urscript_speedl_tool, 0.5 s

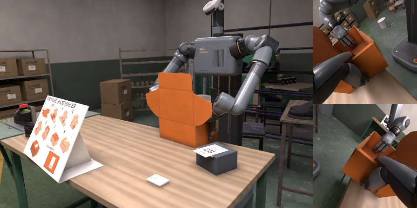R 74 420 1354, 0 100 -1, 69 0 -73, 5, tips 17 38 122, 25 59 124, 6 59 124, -14 60 121. L 239 424 1170, 1 100 -1, 66 -1 -75, 4, tips 17 -38 123, 25 -58 124, 6 -58 124, -14 -59 120. Base. Camera 1239, -1 21 98, 100 4 0

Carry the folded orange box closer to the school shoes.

speedl(in_tool([0.001, 0.001, 0.021, 0.00, 0.00, 0.00]), a=5) # right
rq_move(255) # right
set_thumb([-0.002, 0.002, -0.001]) # right
set_index([0.000, -0.001, 0.000]) # right
set_middle([0.000, 0.003, 0.001]) # right
set_ring([0.000, -0.004, 0.000]) # right
speedl(in_tool([0.000, 0.000, 0.000, 0.00, 0.00, 0.00]), a=5) # left
rq_move(255) # left
set_thumb([0.000, 0.000, 0.000]) # left
set_index([0.000, 0.000, 0.000]) # left
set_middle([0.000, 0.000, 0.000]) # left
set_ring([0.000, 0.003, -0.002]) # left
set_base([0.000, 0.000, 0.000])
